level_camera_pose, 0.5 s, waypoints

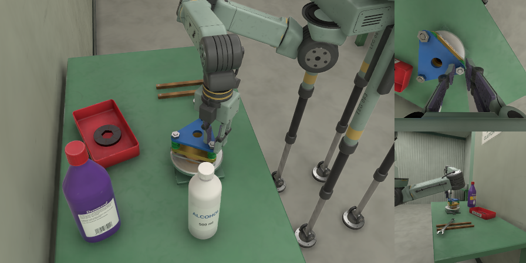R 53 676 605, 0 100 0, 84 0 -55, 23. Base. Camera 816, 1 73 68, 100 -2 0
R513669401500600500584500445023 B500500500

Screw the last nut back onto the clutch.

R514669401500600500538500408000
